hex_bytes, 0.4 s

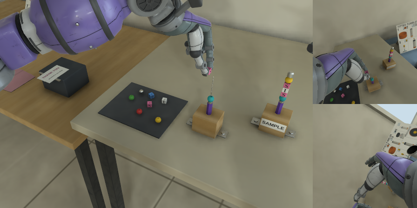R 232 166 299, -33 -12 94, 93 10 34, 96, tips 15 -12 123, 21 106 124, 4 106 125, -13 107 122. L 97 325 505, 31 93 -21, -48 -4 -88, 2, tips 15 -33 124, 16 -57 126, 6 -44 69, -10 -41 61. Camera 500, -2 64 76, 100 3 0

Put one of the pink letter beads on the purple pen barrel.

800800800800800800000800800800800800800800800800800800800832800818800800800FFF800800800800800800800800800800800800
